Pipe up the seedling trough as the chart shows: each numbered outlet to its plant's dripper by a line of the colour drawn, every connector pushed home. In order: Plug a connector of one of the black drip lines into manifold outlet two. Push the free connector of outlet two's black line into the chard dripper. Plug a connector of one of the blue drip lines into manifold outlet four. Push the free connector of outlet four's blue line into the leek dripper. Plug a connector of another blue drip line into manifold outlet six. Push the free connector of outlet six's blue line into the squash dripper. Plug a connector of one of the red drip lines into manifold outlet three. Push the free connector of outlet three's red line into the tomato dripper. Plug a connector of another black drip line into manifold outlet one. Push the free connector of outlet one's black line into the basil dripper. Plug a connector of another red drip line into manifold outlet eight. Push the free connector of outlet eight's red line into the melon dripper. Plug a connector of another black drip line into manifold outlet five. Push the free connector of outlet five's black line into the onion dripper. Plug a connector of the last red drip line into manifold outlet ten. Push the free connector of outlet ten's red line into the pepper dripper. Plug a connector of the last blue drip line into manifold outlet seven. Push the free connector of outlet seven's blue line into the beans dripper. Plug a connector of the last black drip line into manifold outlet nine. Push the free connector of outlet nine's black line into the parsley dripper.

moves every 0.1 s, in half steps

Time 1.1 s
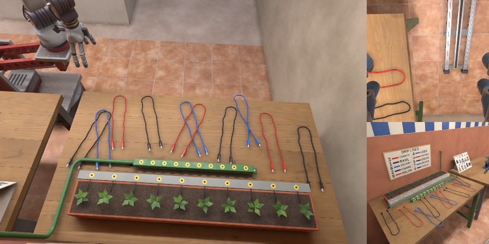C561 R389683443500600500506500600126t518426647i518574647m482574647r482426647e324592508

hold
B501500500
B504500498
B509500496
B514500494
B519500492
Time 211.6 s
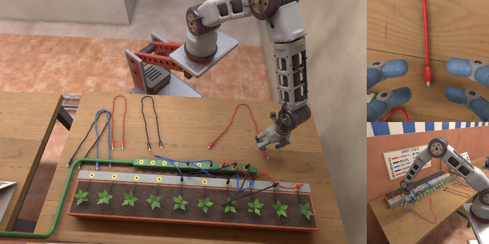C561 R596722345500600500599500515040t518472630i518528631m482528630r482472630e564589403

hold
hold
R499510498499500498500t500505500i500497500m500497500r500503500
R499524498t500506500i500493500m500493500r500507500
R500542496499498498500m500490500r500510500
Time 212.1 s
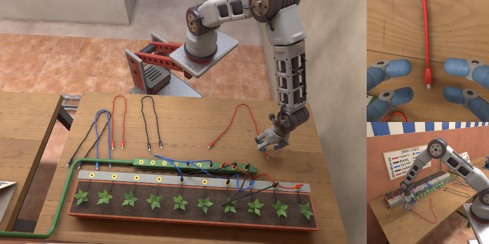C561 R596725345500600499599500515031t518477630i518524631m482524630r482476631e565590402

R501552497i500495500m500495500r500505500
R499552498t500501500i500495500m500495500r500505500
R499542498t500502500m500498500
R501530497t500503500r500502500
R500522500t500504500
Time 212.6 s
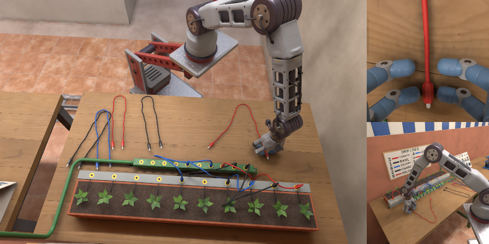C561 R596736345501600499599499516022t518480630i518518631m482518630r482482630e567597397

R500516500t500503498i500493497m500493497r500507497
R500512500t500501500i500499500m500499500r500500501
Rt500501500i500497499m500497499r500503499
Rt500500502i500504502m500503502r500496502
Rt500502501i500498501m500498501r500502501
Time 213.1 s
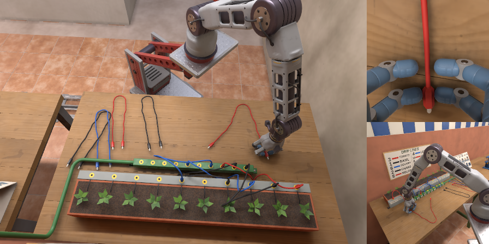C561 R596737345501600499599500516016t518483629i518515629m482515630r482485630e568599396

Rt500504501i500497501m500496501r500504501
Rt500505501
Rt500504501i500496501m500500501r500499501
Rt500504501i500496501m500501500r500499500
Ri500496501
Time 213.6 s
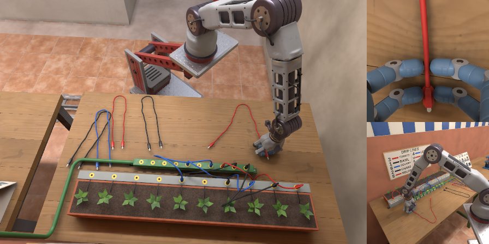C561 R596737345501600499599499516005t518489630i518510630m482514631r482486630e568599396

Rt500503500i500495500
Rt500503500i500495500
Rt500504500i500495500
Ri500495500
Rt500502498i500495497m500495497r500505497
Rt500509493i500483489m500483490r500517490
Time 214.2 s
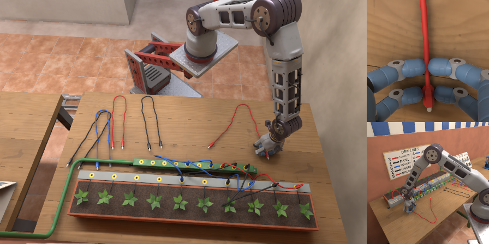C561 R596737345501600499599499516001t518491631i518508631m482514630r482486630e568599396

Rt500516487i500474479m500474482r500525482
Rt500518486i500473477m500473480r500527480
R498500501t500515489i500476482m500477484r500523484
R498492501t500513492i500480486m500481488r500520488
R500484500i500479485
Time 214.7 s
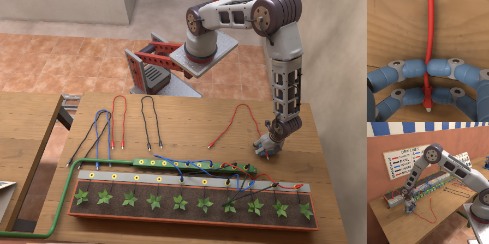C561 R596737345501600499599499516000t518492629i518507629m482511628r482488629e567598396

R500472500t500514491i500478484m500480487r500521487
R500468500t500515490i500477483m500479486r500522486
R498466501r500523485
R500474500t500516489i500476482m500478485
Ri500475481m500477484r500524484
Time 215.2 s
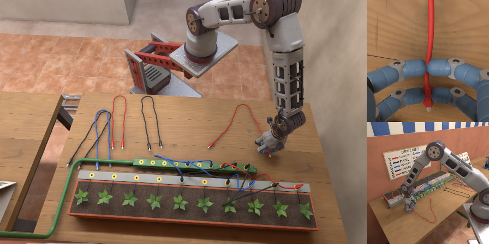C561 R596729345501600499599499516000t518492630i518507630m482511629r482488629e566594399

Rt500516488i500474480m500476483r500525483
Rt500517487i500474479r500525482
Ri500473478m500475481r500526481
R493490503t500518487m500474481
R481472507500502500500t500518486i500472477m500474480r500527480
R464440512498506501500
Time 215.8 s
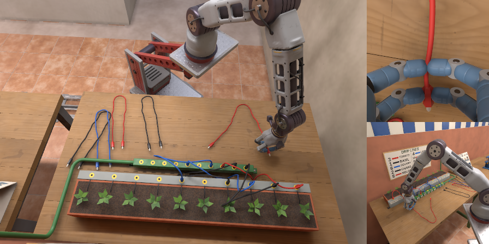C561 R594727345501600499599499515000t518493629i518507630m482511629r482488629e564591401

R442406518500510500500
R428380524500514500500
R420368528500518500500
R419366530500524500500
R415366530503530501500
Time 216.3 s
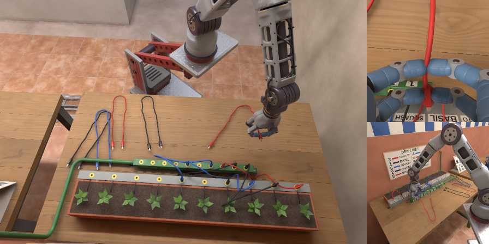C561 R577698351501600498600499502000t518493629i518507630m482511629r482488629e549571418

R413368531503536501500
R413368531503540501500
R411370532502542499500
R411372532502546499500
R409372533501548502500
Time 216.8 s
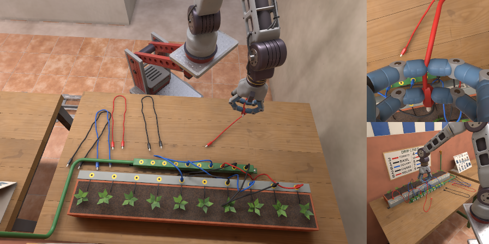C561 R555664359501600498594498467000t518493629i518507630m482511629r482488629e533556442

R409374531501548502500
R407376532503550501500
R404380531502552499500
R404382531503554501500
R401384530503556501500
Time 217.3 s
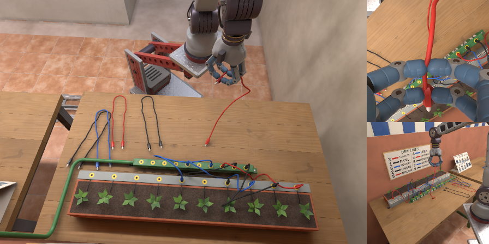C561 R531633368501600498571498430000t518493629i518507630m482511629r482489629e525552462

R397388530501558502500
R392394529500560500500
R390406528500566500500
R384422525503570501500
R392464519503568501500
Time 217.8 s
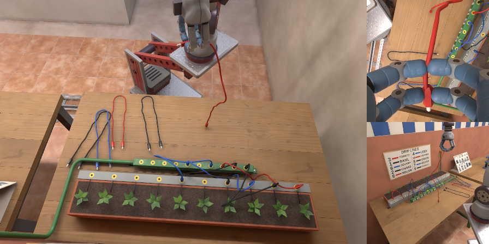C561 R504608375501600498524498403000t518493629i518507630m482511629r482489629e524551470

R411520508503558501500
R440580494501546502500
R466626483501532502500
R488652475500522500500
R500660467500516500500
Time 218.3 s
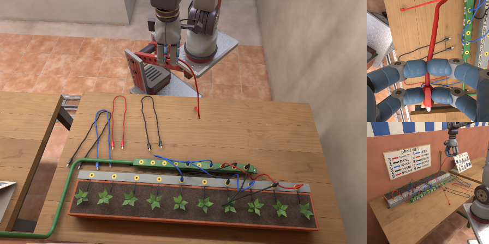C561 R490629374500600499487499401000t518493629i518507630m482511629r482489629e521552464

R507658462498516501500
R506656455498516501500m500473480
R503648448495526502500
R499640439485540505500
R492620435466552507500
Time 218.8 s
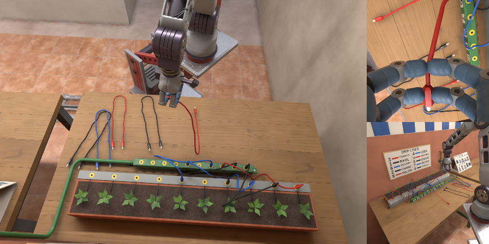C561 R490668362498600496466495406000t518493629i518507630m482511629r482489629e516556444

R484600432445558510500
R480576437432560505500
R484556441425554495500
R483542448429548489500
R485530458441536485500
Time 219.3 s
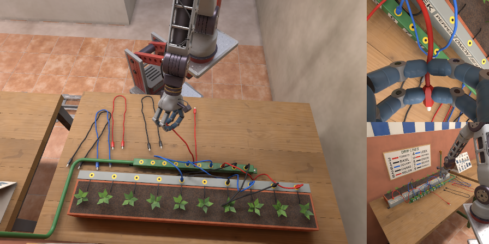C561 R486687346485585449428455447000t518493629i518507630m482511630r482489629e513559435

R493522466450524483500
R497516470456518481500
R495520469457518478500
R491526462446520468500m500473479
R490534454434520457500
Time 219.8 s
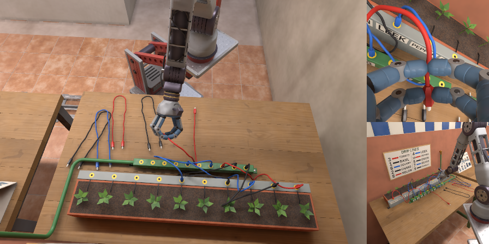C561 R484691337486560422412456482000t518493629i518507630m482511630r482489629e506566422

R489542452427518450500
R488546455426512448500
R489554461429506451500
R490564469435500459500
R493568479450498472500
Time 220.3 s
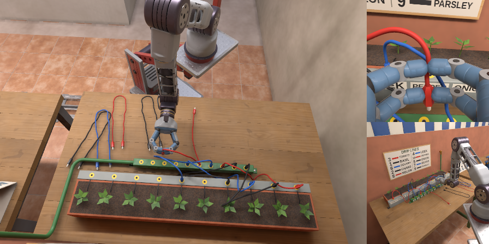C561 R482702326493510401400494507000t518493629i518507630m482511630r482489629e488601391

R495560489472498487500
R500540496489498494500
hold
R499504498498500501500
hold
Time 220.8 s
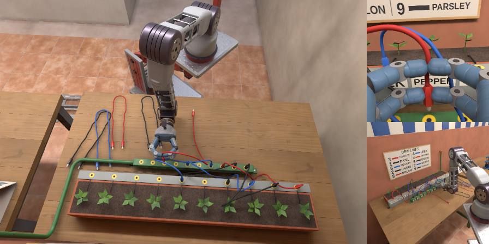C561 R481711325494497400400502506000t518493629i518507630m482511630r482488629e484617384

R500502500
hold
R500504500502500499500
R501510502
R502516504503500501500
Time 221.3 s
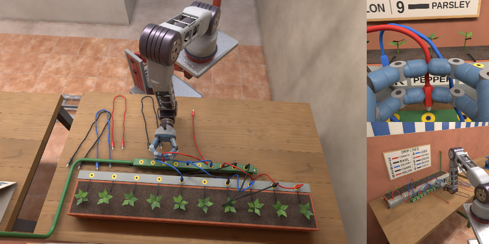C561 R481712325494498400400502506000t518493629i518507630m482511630r482488629e484618384

R503518503503500501500
R503516501
R501512497502500499500
R498510496
R500508496
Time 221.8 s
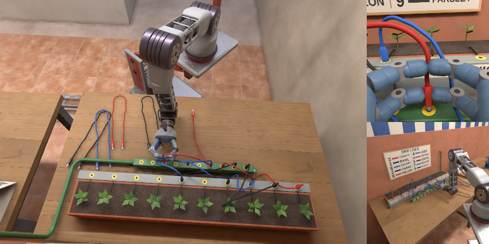C561 R482716325494500400400501506000t518493629i518507630m482511630r482488629e483620383

R501510497
R500510500
R500512500
R500518500
R501522502
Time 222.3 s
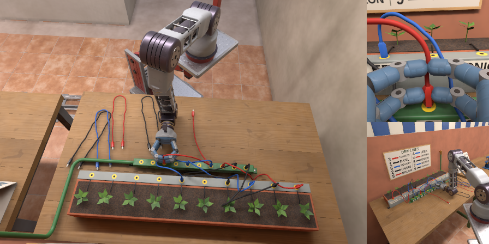C561 R482718324494499400400501506000t518493629i518507630m482511630r482488629e483623382

R501526502
R501526502
R500520504
R500516504
R501508502
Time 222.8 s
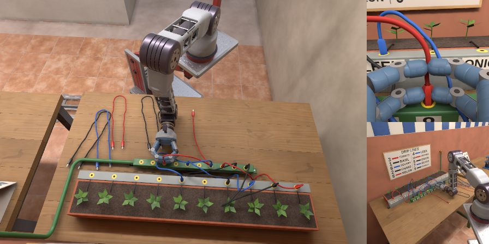C561 R482719325494499400400501506000t518493629i518507630m482511630r482488629e483625381

R501502502r500528479
R500500500
R500498500
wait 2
Rt500516488i500474479m500475480r500526481
R500500500t500508494i500485489m500484489r500516490
Rt500497500i500501498m500498498r500503499
Rt501492501i500509500m500505500r500496501
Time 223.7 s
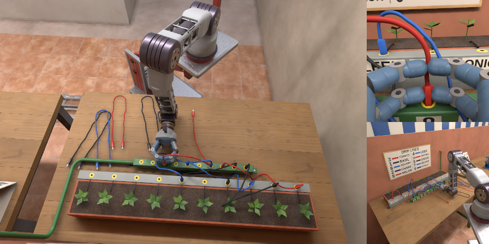C561 R482719325494500400400501506000t518492629i518507630m482511630r482488630e483624382

Rt501491501i500510500r500495501
Rt500493501i500509501m500505501
Rt500498501i500503501m500504501
Rr500500501
R500500504t500501500m500503501
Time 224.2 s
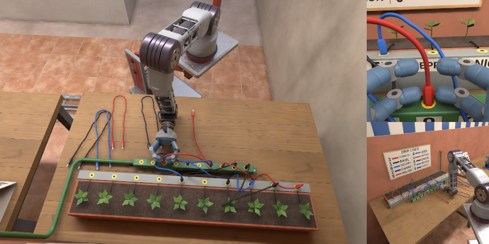C561 R482719325494500400400501506017t519484631i518517631m482516630r482484631e483624382

R501500511
R500500520t500497500i500502500m500505501r500497500
R501500530t500496500i500504500m500506501r500496500
R502490534506500499500t500497500i500503500m500504500r500497499
R505472526519502502500t500496500i500505500m500504500r500495500
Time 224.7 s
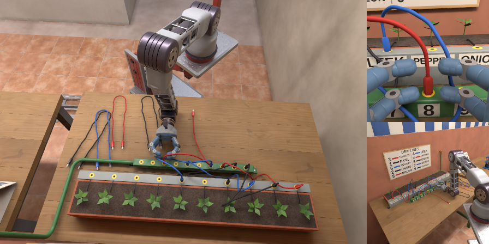C561 R482718330494501400400501506023t519481631i518519631m482522631r482481631e481623383

R511450519530502504500t500493500i500507500m500505499r500493500
R519432518540502506500t500492501i500508500m500506500r500492500
R524420520545502506500t500494500
R532416527547502507500m500502500
R538422535551502505500
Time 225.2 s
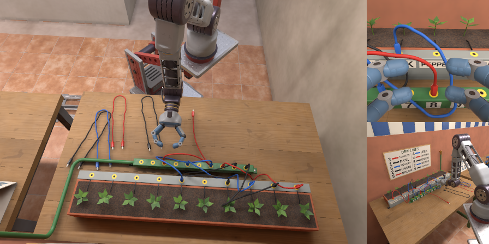C561 R487702335491533406400494507040t519472631i518528631m482528631r482473631e495586400

R547434549554502504500r500499500
R552456566559502499500
R556480584562504496500
R553506592561504494500
R551526593560502492500
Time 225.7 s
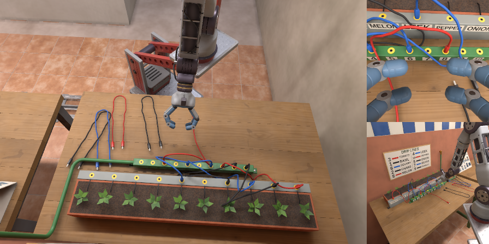C561 R500694353490574433401492506040t519472631i518528631m482528631r482472631e515560432

R547542593559502490500
R543552590559502490500
R540560583559502490500
R536564574559502490500
R530564561555504490500
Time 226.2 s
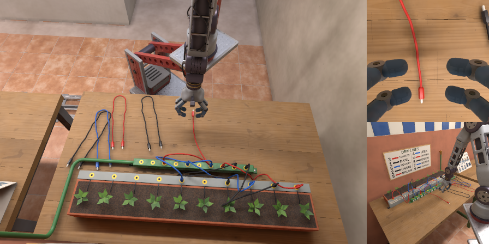C561 R511707377496597477400498505040t519472631i518528631m482528631r482472631e519560432

R520558544543502493500
R512546525527500496500
R506530513514500498500
R502514504
hold
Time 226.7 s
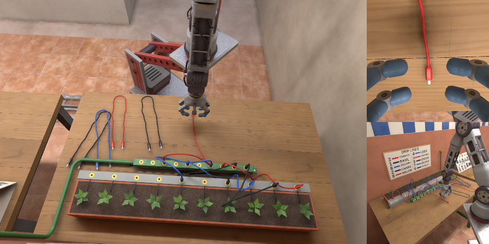C561 R514717384500600499400500506040t519472631i518528631m482528631r482472631e518566420

hold
R500516504t500502500i500498500m500498500r500502500
R499534512502498499500t500506500i500495500m500495500r500505500
R500558513t500509500i500495500m500495500r500505500
R499570512503498501500t500504500i500495500m500495500r500505500
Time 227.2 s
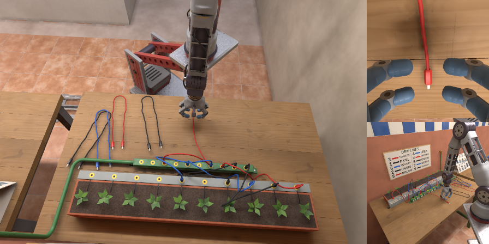C561 R514725386500600500400500505029t519479631i518524631m482524631r482476631e517570414

R500570509t500501500i500495500m500495500r500505500
R500556504t500501500i500495500m500495500r500505500
R499538503i500496500m500496500r500504500
R500526500t500503500
R500516500t500500499i500497499m500497499r500503499
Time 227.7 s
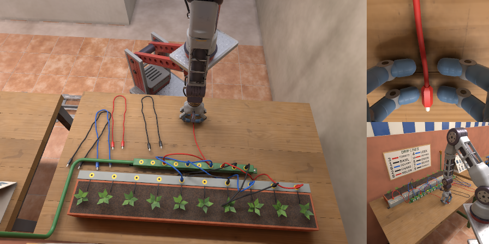C561 R514737387500600501400500505021t519481630i518518630m482518630r482482630e516580402

R500512500t500506496i500488494m500488494r500512494
Rt500513493i500479488m500479487r500521487
Rt500519489i500473481m500473481r500527481
R500500500t500515493i500480487m500475484r500525484
R500490500i500482489m500475485
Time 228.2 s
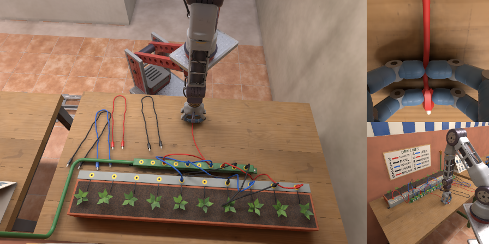C561 R514737387500600501400500505000t519490626i518506625m482511627r482488627e516580401

R500482500t500511495i500482490r500525485
R500472500t500511494m500476485r500525485
R500468500t500513493i500480487m500475483r500527483
R500466500t500514492i500479486m500474482r500528482
R500476500t500515491i500478485m500473480r500529480
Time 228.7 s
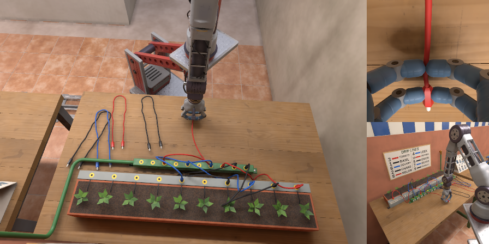C561 R514730387500600501400500505000t519491628i518506627m482510630r482489630e517575407

R500486500t500516490i500477483m500471479r500530478
Rt499516489i500476482m500471477r500530477
Rt499516489m500470477
Rr500531476
Rt500516488i500476481
R500490496497500499500m500470476
